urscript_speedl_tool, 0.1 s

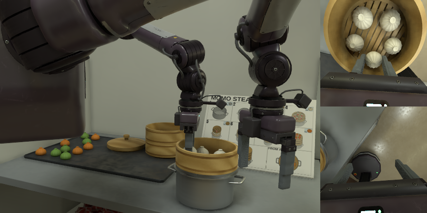R 212 218 573, 0 100 0, 38 0 -93, 110. L 90 257 833, 0 100 0, -20 0 -98, 41. Base. Camera 400, 0 15 99, 100 -1 0

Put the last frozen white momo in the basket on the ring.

speedl(in_tool([0.000, 0.000, 0.000, 0.00, 0.00, 0.00]), a=5) # right
rq_move(0) # right
speedl(in_tool([-0.010, -0.004, 0.000, 0.00, 0.00, 0.00]), a=5) # left
rq_move(182) # left
set_base([0.000, 0.000, 0.00])
